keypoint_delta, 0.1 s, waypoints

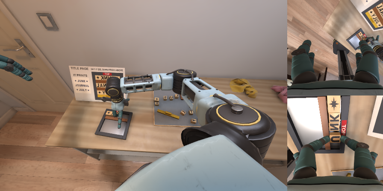R -132 547 322, 0 100 0, 17 0 99, 21, tips 19 -18 131, 19 19 132, -19 94 114, -19 -94 114. L -437 220 235, 0 100 0, 81 0 59, 112, tips 19 66 131, 19 -66 131, -19 -66 131, -19 66 131. Base. Head -36 50. Camera 602, 0 77 64, 100 0 0

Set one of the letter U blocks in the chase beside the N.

R500515499502499514496499486t500505499i500490497m500500500r500500500 L501500500 B500500500 E501500
